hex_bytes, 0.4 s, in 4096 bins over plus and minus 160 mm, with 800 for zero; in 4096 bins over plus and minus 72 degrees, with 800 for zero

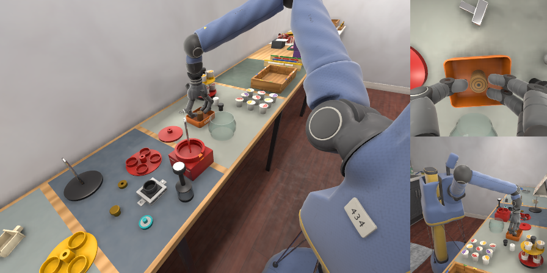R -71 539 863, 0 100 1, 76 -1 65, 36, tips 0 -32 158, 15 27 160, -15 27 160. Base. Camera 579, -5 63 78, 100 8 0

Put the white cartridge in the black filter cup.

82284F5CA8007FC84EBC880081B7FF800800800800800800800800800
